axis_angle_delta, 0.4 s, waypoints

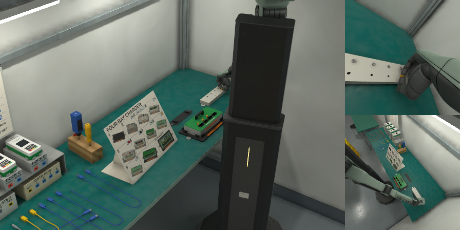R 643 290 20, 1 1 -100, 71 70 1, 0, tips 22 41 128, 25 67 130, 8 51 86, -14 49 76. Base. Camera -1892 -173 1428, 81 25 -53, 30 -95 0

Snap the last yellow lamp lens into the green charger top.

position: 0.0 0.0 1.3; thumb: 0.1 0.4 -0.1; index: 0.1 -0.4 -0.1; middle: 0.0 0.0 -0.5; ring: 0.0 0.1 -0.5
base: 0.0 0.0 0.0
